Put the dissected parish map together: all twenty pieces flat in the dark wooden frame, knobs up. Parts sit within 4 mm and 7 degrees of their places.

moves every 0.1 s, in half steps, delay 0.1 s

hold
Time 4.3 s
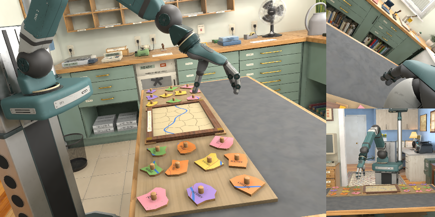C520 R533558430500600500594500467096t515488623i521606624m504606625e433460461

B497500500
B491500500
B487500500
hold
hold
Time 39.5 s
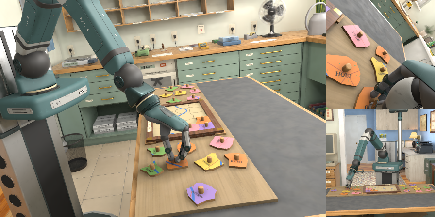C520 R499590397494598483593500464004t515536625i524556626m506556626e430467444

Rt500505498
R500498500t501505499
R500482500
R500460502
R499444520502500500500
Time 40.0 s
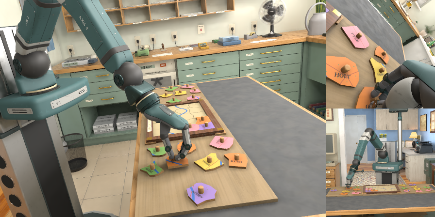C520 R499588398493598483593500464004t515537625i524556625m506557625e430467444

R498442542504498500500
R499458568508500498500
R501480590512502495500
R499494600516504493500
R499498604518506493500
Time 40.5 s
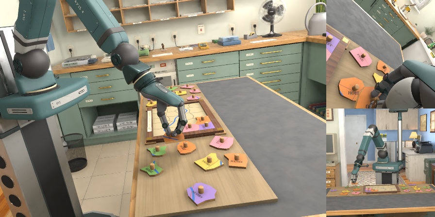C520 R498578413496599489593500464004t515537625i524556625m506557625e423458453

R499500606518506493500
R501502604516504493500
R501512594514500495500
R502520578510496498500
R500530548
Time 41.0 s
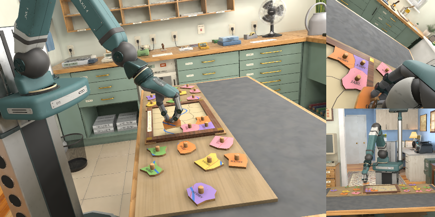C520 R497579438501600503592500461004t515537625i524556625m506557625e421454462

R501530520
R502520506
R502508502
hold
hold
R500500500504504498500
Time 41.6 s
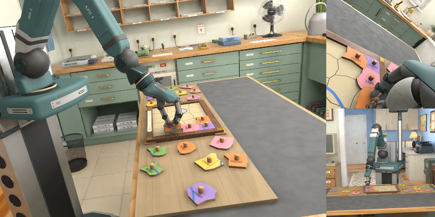C520 R498584443501600504593500462004t515537625i524556625m506557625e425457463

R500502500506508496500
R498506500
R498510500502502500500
R500512500
R502512502
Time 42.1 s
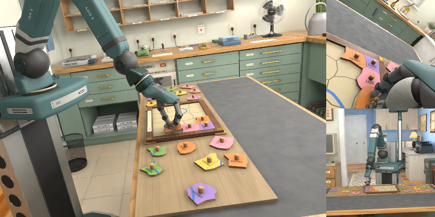C520 R497585443503600506591500459004t515537625i524556625m506557625e426457463

R502512504
R502510504
R500508502
hold
R502502498
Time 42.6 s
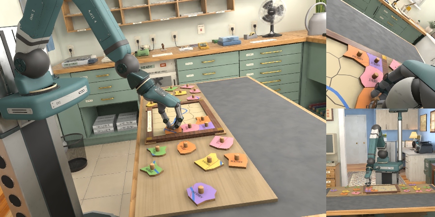C520 R498588444503600507591500459004t515538625i524556625m506557625e428459462

R504502496
R506502496
R506500496
hold
hold
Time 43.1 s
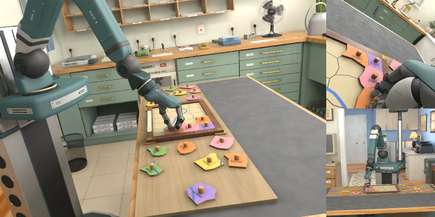C520 R499588443503600507591500459004t515537625i524556625m506556624e429459462

hold
Rt500502499i500499499m500499500
Rt501500500i500499500m500499500
Rt500498500i500502500m500502500
R502496500498498500500t500496500i500504500m500505500
R502480504i500505500m500505500
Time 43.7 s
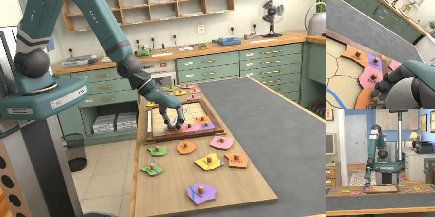C520 R499588443503600507591500459007t516535625i524558625m506557625e429459462

R503464514500496500500i500503500m500502500
R506466546500490500500t500498500
R514478577500482500500t500499500
R521490599500476500500m500501501
R521496607500476500500
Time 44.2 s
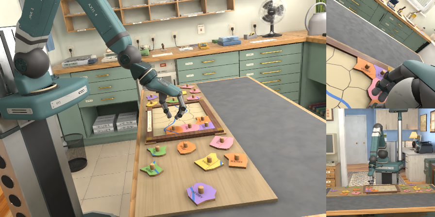C520 R501582454502600506595500468013t515532625i524561625m506560625e425456467

R522500611500474500500
R522500613500474500500
R524500615502474500500
R522500615502476500500
R522500615502476500500
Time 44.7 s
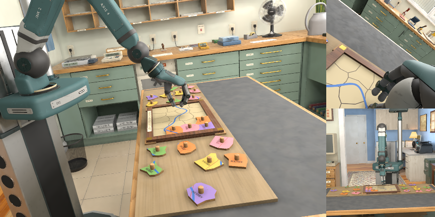C520 R506582481501600506600500490014t515532625i524561625m506561625e427456477

R522500615500476500500
R520500615500476500500
R520500615500476500500
R520500615502478500500
R520500615502478500500
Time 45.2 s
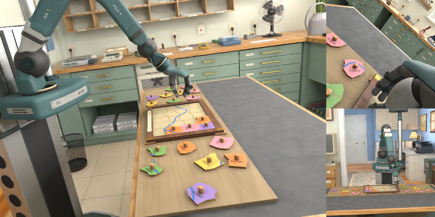C520 R511581509499600506599500512014t515532625i524561625m506561625e430459487

R520500613502480500500
R520500613500480500500
R520500613500480498500
R520500611502482498500
R520500611502482500500
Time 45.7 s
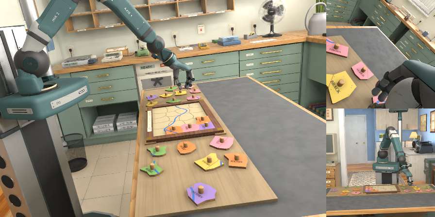C520 R516582538498600506595500530014t515532625i524561625m506561625e434464499

R520500611500484500500
R520500611500484500500
R517500609502484498500
R517504603502486498500
R514510589502488500500
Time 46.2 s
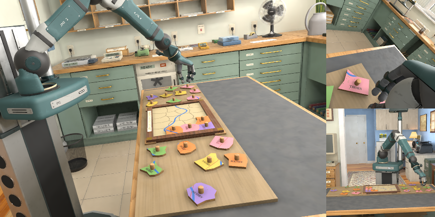C520 R521582566497600505590500543014t515532625i524561625m506561625e438473511

R509518560
R503524530502496498500
R500516510
R500506504
R500500500500500500500
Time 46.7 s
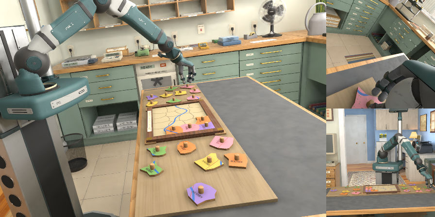C520 R522586577497600506588500548014t515532625i524561625m506561625e441481518

hold
hold
R500510500
R500520500t500506500i500495500m500495500
R500522500
R500518500t500506500i500495500m500494500
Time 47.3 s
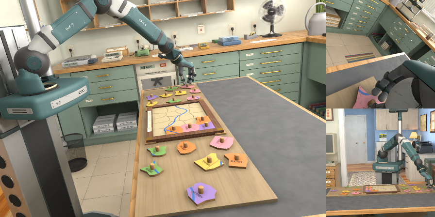C520 R522588577497600505588500548012t515533625i524560625m506560626e441483518

R498510498t500506500i500495500m500494500
Rt500503498i500499499m500499499
Rt500505498i499498499m500499498
R500502500
hold
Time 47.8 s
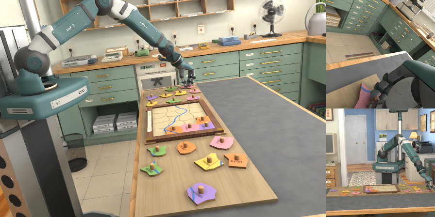C520 R522590576497600505588500548004t515537625i524556625m506556625e442484518

R500496500
R500476500
R498456494
R490446468500504500500
R483450439500508500500
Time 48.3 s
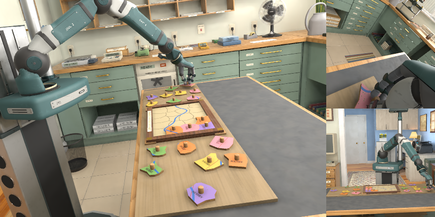C520 R522586576497600505588500548004t515538625i524557626m506557625e441481518

R476468413500510500500
R471486397498512500500
R468498389498512500500
R470500387498514500500
R470500387498514500500
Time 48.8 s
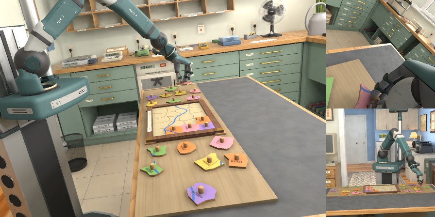C520 R516579554498600506592499540004t515538625i524557626m506557625e434468507

R470500387496514500500
R468500385496516500500
R470500385496516500500
R470500385496518500500
R470500385496518502500
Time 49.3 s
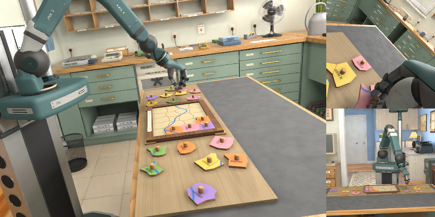C520 R508579526500600504596499527004t515538625i524557626m506557625e429459495

R470500385496520500500
R470500385496520500500
R470500383496522500500
R470500383496522500500
R468500383496524500500
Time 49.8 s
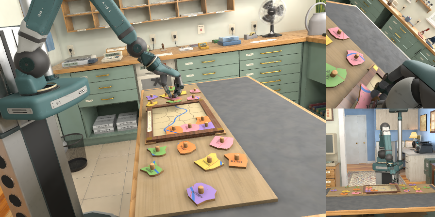C520 R501579497500600502600500510004t515538625i524557626m506557625e423454484

R470500383496524500500
R470500381496526502500
R470500381498526502500
R468500381498526500500
R468502381496526500500
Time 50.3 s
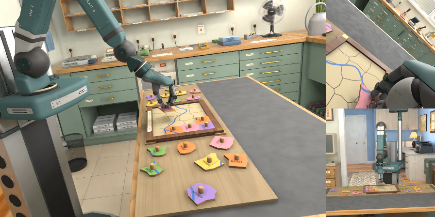C520 R493579469500600500599500488004t515538625i524557626m506557625e419451474

R470508389498526500500
R475516403498522500500
R485528437498514500500
R492534468
R497524488
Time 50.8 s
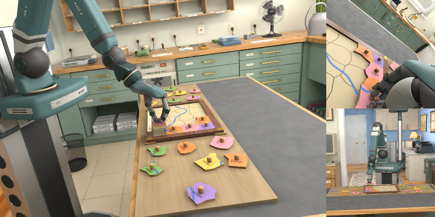C520 R487582446500600499595500469004t515538625i524557626m506557625e419453465

R500510494
hold
hold
hold
R498502500504508500500
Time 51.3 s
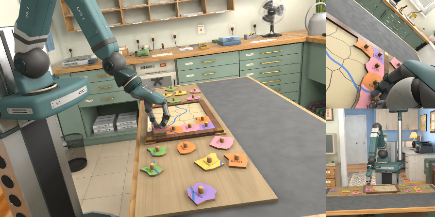C520 R487586444500600498595500468004t515538625i524557626m506557625e422454464

R498504500508512498500
R498508500506510498500
R498510500
R500510498
R500508498
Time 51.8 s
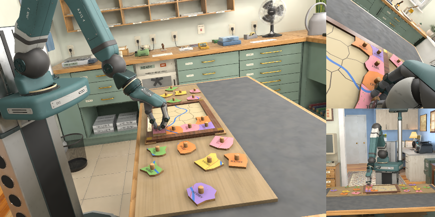C520 R487587444501600502593500462004t515538625i524557626m506557625e423455463

R500506498
R498504500
R498502498
R500502496500502500500
hold
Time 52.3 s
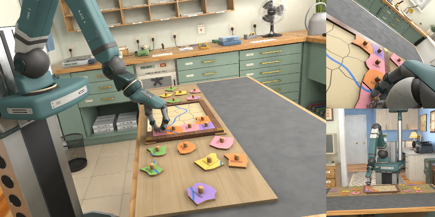C520 R487589444501600502593500462004t515538625i524557626m506557625e424456463

R500500498
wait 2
Rt501502499i500498499m500499500
R500500500500498500500t499500500i500499500m500499500
Rt500498500i500502500m500502500
R500496500t500496500i500505500m500505500
